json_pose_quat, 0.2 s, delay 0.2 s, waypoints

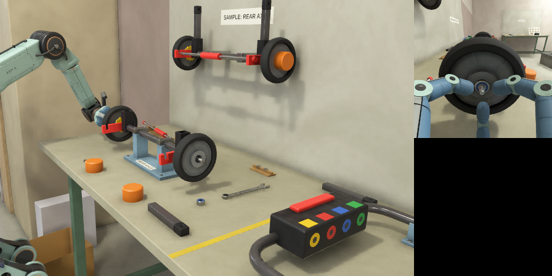R 467 -81 100, 0 -100 0, -86 0 -50, 29, tips 0 -22 132, 19 11 133, -20 11 133. Base. Camera -113 -1438 422, 58 77 -25, 80 -59 2
{"arm": {"position": [0.467, -0.081, 0.100], "rotation": [0.351, 0.353, -0.613, 0.613], "gripper": 0.029, "thumb": [0.000, -0.022, 0.132], "index": [0.019, 0.011, 0.133], "middle": [-0.020, 0.011, 0.133]}, "base": [0.000, 0.000, 0.000]}

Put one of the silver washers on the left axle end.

{"arm": {"position": [0.466, -0.061, 0.100], "rotation": [0.350, 0.353, -0.615, 0.612], "gripper": 0.028, "middle": [-0.019, 0.011, 0.133]}, "base": [0.000, 0.000, -0.001]}
